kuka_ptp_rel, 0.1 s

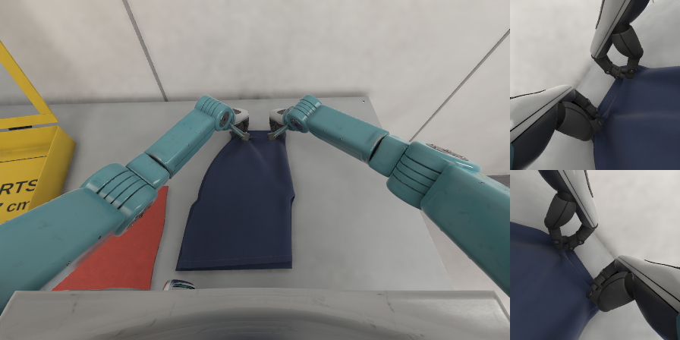R joints 59 11 -73 53 37 -42 32, 617 -72 18, 1 1 -100, 95 32 2, 0, tips 17 45 121, 18 58 125, 4 54 123. L joints 49 0 -41 48 22 -48 10, 617 46 19, 1 -1 -100, -93 37 -2, 0, tips 19 -45 121, 20 -58 125, 5 -52 123. Torso joints 361. Base. Head 0 58. Camera 117 0 603, 53 0 -85, 0 -100 0

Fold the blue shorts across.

R: PTP_REL {A1 0.03, A2 0.17, A3 0.03, A4 0.43, A5 -0.08, A6 -0.25, A7 0.16}
L: PTP_REL {A1 -0.03, A2 0.06, A3 0.00, A4 0.30, A5 -0.06, A6 -0.23, A7 0.10}
